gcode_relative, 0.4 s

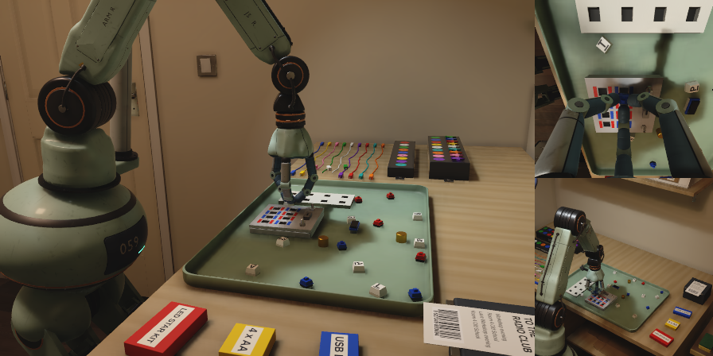R 392 104 54, 0 -1 -100, 87 -49 0, 10, tips 0 -15 145, 11 7 145, -8 5 143. Base. Camera 644 -767 352, -32 91 -27, 95 32 -4

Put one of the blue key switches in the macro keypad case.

G91 G1 X0.6 Y0.2 Z-8.0 A0.4 B-0.3 C-0.1 S0.0
M100 (thumb) 0.0 3.5 -1.8
M100 (index) -3.0 -3.4 -1.6
M100 (middle) 4.0 -2.8 -2.0
